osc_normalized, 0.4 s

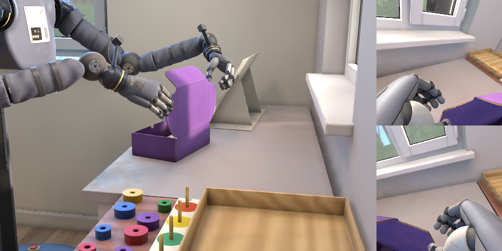R 576 -171 189, 19 74 -64, 97 -25 0, 24, tips 15 28 124, 21 67 125, 4 68 125, -13 67 122, -28 69 109. L 671 185 205, -19 -71 -68, -97 26 0, 27, tips 15 -26 124, 21 -68 125, 4 -68 125, -12 -67 122, -28 -69 109. Base. Camera 922 -1394 436, -21 95 -24, 98 22 0

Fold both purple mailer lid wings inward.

[0.047, 0.179, -0.027, 0.019, -0.011, 0.000, 0.60, 0.000, -0.016, 0.013, 0.003, -0.007, 0.011, 0.000, -0.022, 0.006, 0.000, -0.010, 0.000, 0.001, -0.010, 0.000, -0.026, -0.137, -0.102, -0.079, 0.032, -0.001, 0.58, 0.000, 0.003, 0.000, 0.000, 0.015, 0.000, -0.003, 0.023, 0.000, 0.000, 0.010, 0.000, 0.000, 0.010, 0.000, 0.000, 0.000, 0.000]
